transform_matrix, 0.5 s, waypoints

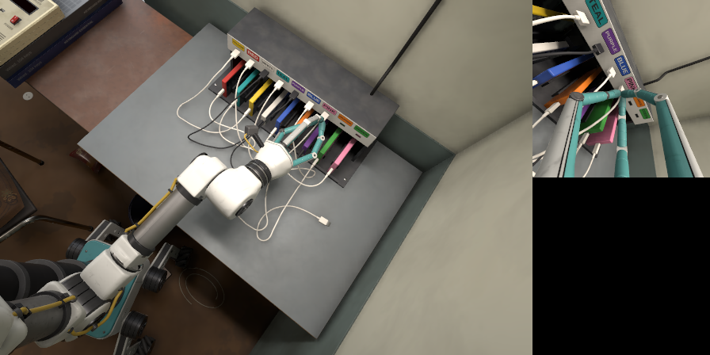R 588 -515 149, 88 -42 -21, -24 -79 57, 0, tips 0 -8 198, 4 3 198, -3 4 198. Base. Camera 180 -464 841, 32 3 -95, 33 -94 8
matrix: 0.403 -0.236 0.884 0.588 0.457 -0.786 -0.417 -0.515 0.793 0.572 -0.209 0.149; gripper: 0.000; thumb: 0.000 -0.008 0.198; index: 0.004 0.003 0.198; middle: -0.003 0.004 0.198
base: 0.000 0.000 0.000

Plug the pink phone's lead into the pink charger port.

matrix: 0.409 -0.232 0.883 0.588 0.458 -0.785 -0.418 -0.515 0.789 0.575 -0.215 0.149; gripper: 0.014; thumb: 0.000 -0.017 0.199; index: 0.013 0.008 0.199; middle: -0.014 0.008 0.199
